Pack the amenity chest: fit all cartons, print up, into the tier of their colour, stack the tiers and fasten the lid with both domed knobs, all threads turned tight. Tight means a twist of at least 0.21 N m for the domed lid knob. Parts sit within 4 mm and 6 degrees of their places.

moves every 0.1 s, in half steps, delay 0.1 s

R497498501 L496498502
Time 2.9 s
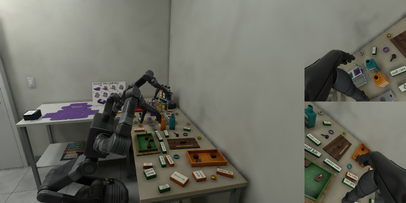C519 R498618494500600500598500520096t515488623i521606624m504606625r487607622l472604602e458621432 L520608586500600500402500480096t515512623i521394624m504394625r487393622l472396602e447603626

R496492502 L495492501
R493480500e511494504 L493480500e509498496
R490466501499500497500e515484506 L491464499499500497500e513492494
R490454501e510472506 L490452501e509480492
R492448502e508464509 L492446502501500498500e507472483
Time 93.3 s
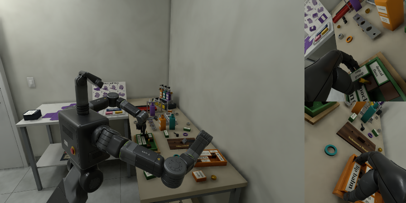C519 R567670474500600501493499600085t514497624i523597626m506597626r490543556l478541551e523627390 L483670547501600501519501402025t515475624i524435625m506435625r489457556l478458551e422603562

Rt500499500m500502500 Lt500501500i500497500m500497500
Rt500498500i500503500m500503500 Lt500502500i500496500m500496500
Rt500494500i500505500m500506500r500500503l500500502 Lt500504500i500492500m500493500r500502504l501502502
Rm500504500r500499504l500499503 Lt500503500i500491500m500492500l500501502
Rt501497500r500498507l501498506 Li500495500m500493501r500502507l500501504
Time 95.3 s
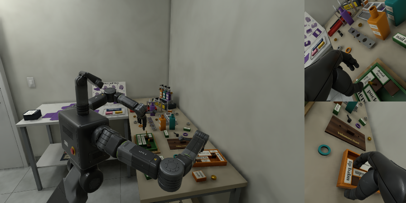C519 R567665467501600502521498598071t515504625i523589625m507592625r490540566l478540559e518619379 L485657547501600501499501400038t515480624i524427626m506426625r490460566l478461560e418593564

R500494465499538502500t499500500i500499500r500501500 L540474511500540500500
R499496467499538502500t499500500i500499500 L544478512501542498500
R500494465500538500500i500501500m500498500r500500501 L547486511501540498500
R500496465498538499500m500499500 L547492511500540500500e501498498
R498496464500538500500 L547498511500540500500
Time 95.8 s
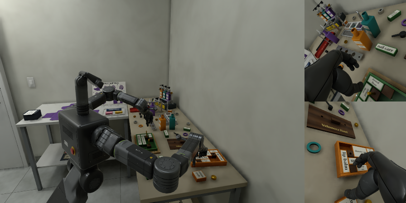C519 R568664458501600501554499584068t515505625i523587625m506589625r490541566l478540559e513612371 L496649551501600500461500408038t515480624i524427626m506426625r490460566l478461560e416592565

R499498467500540500500 L548500514501540498500
R499498467500538500500 L546506513499540497500
R499498467499540502500 L548506514498540499500
R500496465499538502500 L546510513500540500500
R500496465500538500500 L546514513501540498500
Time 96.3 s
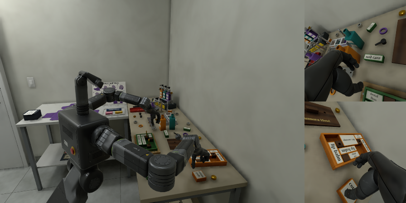C519 R568664449501600500579499561068t515505625i523588625m506589625r490540566l478540559e509605366 L509650554500600499432500427038t515480624i524427626m506426625r490460566l478461560e417594565

R500498465500538500500 L544518512501540498500
R500498465500540500500 L542520511501540498500
R497498466499538502500 L541522510500540500500
R498496468500536500500 L539526509500540500500e522530485
R499496478500524500500 L538528510500540500500e524532482
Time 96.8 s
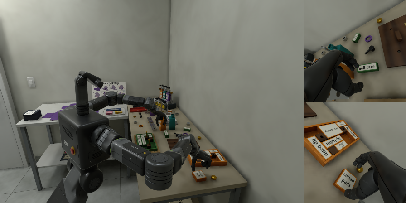C519 R569664440500600500595500532068t515505625i523588625m506589625r490540566l478540559e507602364 L520655556500600500411500454038t515480624i524427626m506426625r490460566l478461560e421602563

R498498492 L536530509501540498500e525536480
L533532510501540498500e526540476
L528528507501536498500
L516516505501524498500
L503506502
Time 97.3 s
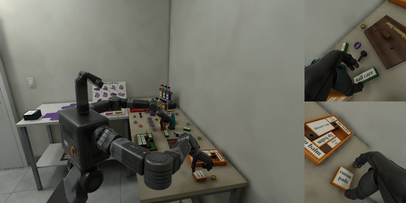C519 R569664438500600500598500522068t515505625i523588625m506589625r490540566l478540559e506601364 L530663559500600500401500486038t515480624i524427626m506426625r490460566l478461560e427611558

hold
hold
hold
hold
R497514501 L497514501
R497530501 L497532501
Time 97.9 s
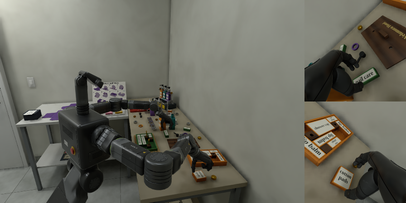C519 R569664438500600500598500522068t515505625i523588625m506589625r490540566l478540559e506601364 L531664559500600500400500490038t515480624i524427626m506426625r490460566l478461560e428612557

R497542501 L496542500
R497540501 L497540501
R496534500 L497534501
R496524500 L497526501
R497512501 L497514498
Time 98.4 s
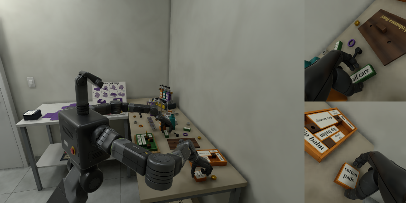C519 R569673438500600500597500522068t515505625i523588625m506589625r490540566l478540559e508603365 L531673559500600500400500490038t515480624i524427626m506426625r490460566l478461560e428617556

hold
R498498499
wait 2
Rt500503500i500495500m500495500 Lt500496500i500507499m500505500
hold
Ri500495500m500495500 Lt500496500i500506500m500505500
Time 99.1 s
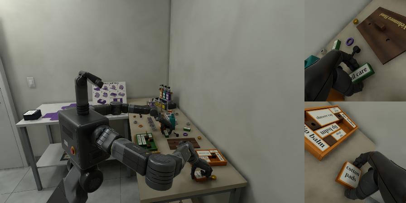C519 R569676438500600500598500522067t515506625i523587625m506587625r490540566l478540559e508604365 L530676559500600500400500490036t515479624i524428626m506428625r490460566l478461560e428618556

Rt500503500i500495500m500495500 Lt500496500i500504500m500505500
Ri500495500m500495500 Lt500496500i500505500m500505500
Rt500503500i500495500m500495500 Lt500501500i500501500m500505500
Rt500498500i501500500m500495500 Lt500498500i500501500m500501500
Rt500503500i500499500m500499500r500500499 Lt501492499i499503499m500501499r500500499l501500499
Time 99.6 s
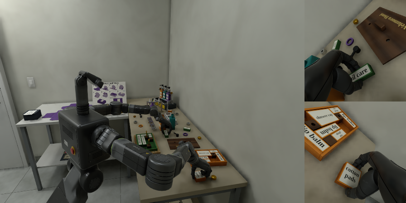C519 R569676438500600500598500522056t515508625i523579625m506580626r490540566l478540559e508604365 L531676559500600500400500490026t515476625i524435626m506435626r490460566l478461560e428618556

Rt501509500i500497500m500498499r500500497l501500498 Lt501487497i499505498m500503498r500500497l501500497
Rt501514499i499495499m500497498 Lt501488497i499506498m500504498
R497482501t501511499m500495498r500500497l501500497 L496482500t501488497i499507498m500506498r500500497l501500497
R497454501t500512499i500493499m500493499r500500497 L494458499498498499500r500500497l501499497
R506428510t500511499r500500497l500500498 L486428492e487454518
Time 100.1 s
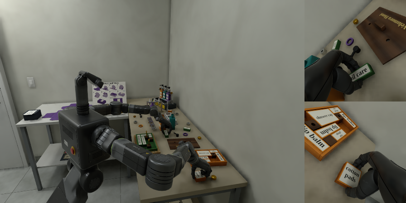C519 R569675438500600500598500522054t515510625i523579625m506579625r490540563l479540557e508603365 L530675559500600500400500490024t515474624i523435625m506435625r490460563l479461557e428618556

R522416526500504500500r500500497l500500498 L474410480500498500500r500500497l500500498
R543432548500506500500r500500497l500500498 L464402470500496500500l500500498
R563462567500508500500 L457404466r500499497l500500498
R575490578500510500500r500501498l500501498e567592595 L450412459499496502500
R580500586500512500500e565578612 L441422450r500499498l500499498
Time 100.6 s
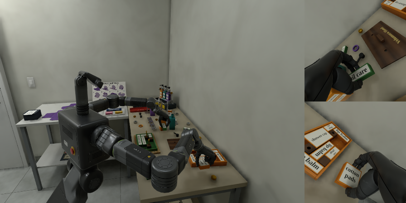C519 R577660446500600500598500519054t515510624i524578625m507578625r491540559l479540554e514612372 L524654554501600500401501488024t515474624i523435625m506435625r490460559l479460553e422605562

R578506585498512499500e554564617 L430440441500496500500
R575518581499510497500r499501498l500501499e543552617 L422460436500496500500
R565526571499510497500 L416480430r500499499l500499499
R553526556499508497500 L415496427499498502500e466474515
R534520536499506497500t501512499r500502499l500500499 L420522430499496502500
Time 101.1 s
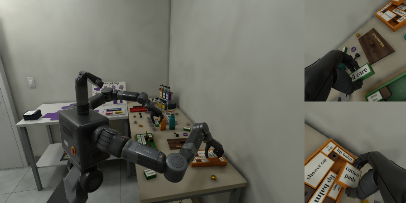C519 R596663466499600500600501510054t515510624i524578625m507578625r490541557l478541552e526628400 L508641539501600500401501485024t515474624i523435625m506435625r490459557l478459551e411594569

L431548439499496502500r500498499
R503500502 L447574453
L466592471499498502500
L483592485e510548503
L493574496e509536501
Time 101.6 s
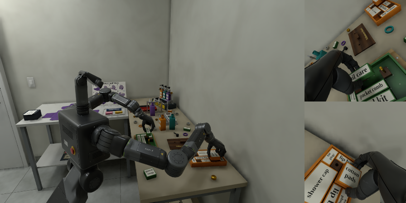C519 R601666471499600500600501507053t515510624i524578625m507578625r490543556l478541551e528629407 L494652526500600500402500482024t515474624i523435625m506435625r490457555l478458550e407598571

L498548499
L498520499
hold
hold
hold
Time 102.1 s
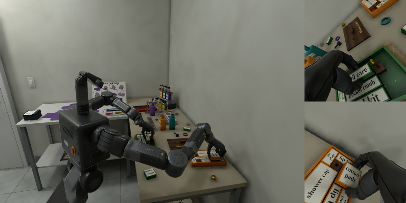C519 R601666471500600500600500507053t515510624i524578625m507578625r490543556l478541551e528630407 L493666525500600500402500482024t515474624i523435625m506435625r490457555l478458550e408603571

R500498500501500498500 L499498502499498497500
R503500499502500497500 L499500502
R501504498 L497504501
R498506499 L497508501
R497510501 L497510501
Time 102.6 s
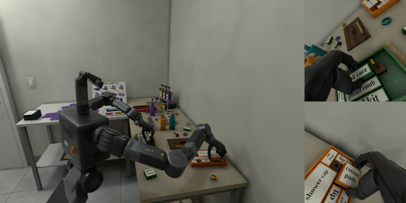C519 R601667471501600501600499507053t515510624i524578625m507578625r490543556l478541551e528630407 L493667525501600500402501481024t515474624i523435625m506435625r490457555l478458550e408604572

R497510501 L497512501
R496512500 L497512498
R496510500 L497510498
R497506501 L496506500
hold
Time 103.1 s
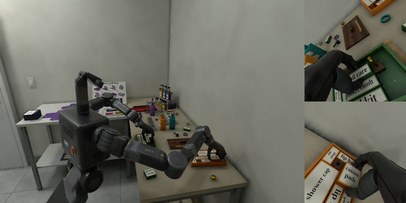C519 R601670471501600501600499507053t515510624i524578625m507578625r490543556l478541551e527631406 L493670525501600500402501481024t515474624i523435625m506435625r490457555l478458550e408606572

hold
hold
Rt501509500i499496500m500496499 Lt500491498i500505499m500504499
Rt500503500i500499500m500499500 Lt500497500i500502500m500501500
Rt500499500i500501500m500501500 Lt500501500i500499500m500499500
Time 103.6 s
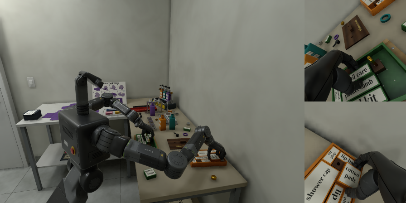C519 R601671471501600501600499507054t515509624i524578625m507578625r490543556l478541551e527631407 L493670525501600500402501481024t515474624i524435625m506435625r490457555l478458550e408606572

Rt500499500i500501500m500501500 Lt500501500
Rt500498500i500502500m500502500 Lt500502500i500498500m500498500
Rt500498500i500502500m500503500 Lt500503500i500498500m500498500
Rt500495500i500507500m500508500r500499501l500499501 Lt500506500i500494500m500494500r500501501l500501501
Rt500494500i500507500m500510500r500499502 Lt500506500r500501502l500501503
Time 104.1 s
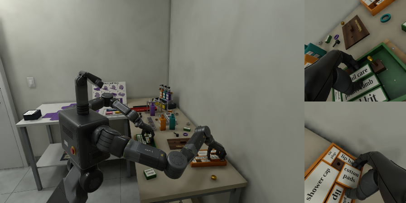C519 R601671471501600501600499507059t515507624i524581625m507581625r490543556l478541551e527631407 L493670526501600500402501481029t515476624i524433626m506432626r490457555l478458550e408606572

Rm500509500r500498506l500499504 Lt500506500i500496500r500502506l501502506
Rt500498500m499506500r500499504 Lr500501504
R495494497t500502500i500501500r500497504l501499506 L497494501r500501507l500500502
R478480487500494500500t500504500r500498503 L491472511501498498500l500500502
R464468479500488500500m500498500r500499503l501499504 L488450521t500499500r500501503
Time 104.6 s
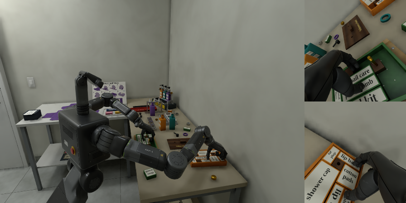C519 R601670471501600501600499507073t515503624i524588625m506592625r490540562l478539557e527631406 L493670526501600500402501481041t515483624i524427626m506427626r490459563l478460556e408606572

R468470479500488500500m500496500 L487454518500498500500t500497500r500500502
Rr500500502 Ll500500502
Rr500501501
Rr500501501
Rr500501501 Ll501500501
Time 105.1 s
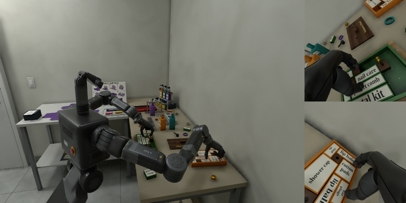C519 R596666468501600501599499514068t515505624i524588625m506589625r490540565l479539560e526629400 L491664528501600500402501480038t515480624i524427626m506427626r490459566l478461559e405603573

hold
hold
R496494500 L496496500
R496494500
hold
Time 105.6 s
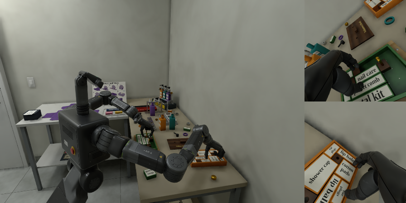C519 R596666468501600501599499514068t515505624i524588625m506589625r490540566l479539560e526629400 L491663528501600500402501480038t515480624i524427626m506427626r490459566l479461560e405603573

hold
hold
R460492474500486500500t500505500i500494500m500494500 L484464528501498498500t500505500i500494500m500494500e473476510
R423488450500474500500t500511500i500489500m500489500 L470432556501496498500t500511500i500489500m500489500e445458519
R396484432498466499500t500512500i500488500m500488500 L459410571500494500500t500514500i500486500m500486500e431448520
R392486435500464500500t500510500i500495500m501495500 L457412570
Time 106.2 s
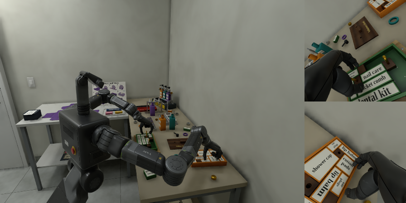C519 R590666463501600501598499522057t515510624i524582625m506583625r490540566l479539560e523626390 L489658534501600500402501478049t515485624i524421626m506421626r490459566l479461560e399598575

R394492436499464502500t500503500i500495500m501495500 L459416574500496500500
R397496435499464502500t500502500 L462420577500496500500
R397498435499464502500i499498500m500498500e422384420 L460430585500494500500
R395498434499462502500t500507499i499496499m499497499r500500498l500501498 L454440591
R395498434501464503500t500501500i500499500m500499500r500500501l500501500 L449454595500496500500
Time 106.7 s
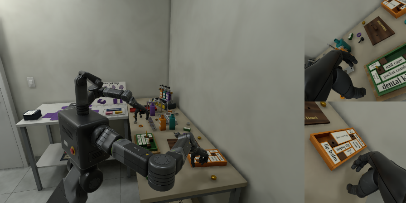C519 R567664449501600500588499547040t515519625i524573625m507574625r490540566l479539560e508603365 L480639550501600500403501475068t515495624i524412626m506412626r490459566l479461560e382591578

R398498436501464503500i500501500r500500501l500500501 L447468599500494500500e431498504
R413498447499470502500t500498500 L447482603
R435498460499478502500 L448492606502496501500
R464500479499488502500 L449500607499496502500
R486500492 L449500607499494502500
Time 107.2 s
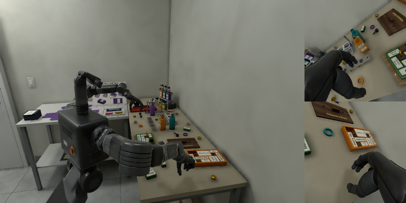C519 R543664433501600500570499571038t515520624i523573625m507573625r490540566l478539560e488581356 L466630577501600500404501471068t515495624i524412626m506412626r490459566l479461560e364592580

L448500606500494500500
L449500604502494501500e463514497
L446500605e471510497
L449500604500496500500e479508497
L449500604500494500500e487508499
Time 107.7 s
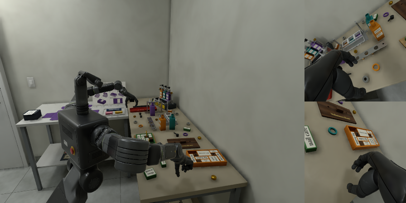C519 R541664432500600500569500573038t515520624i523574625m507573625r490540566l478539560e487580356 L453630603500600500406500467068t515495624i524412626m506412626r490459566l479461560e355596579

L449500604e494508499
L457498586502496501500e500504500
L468500562
L483498534
R500498500
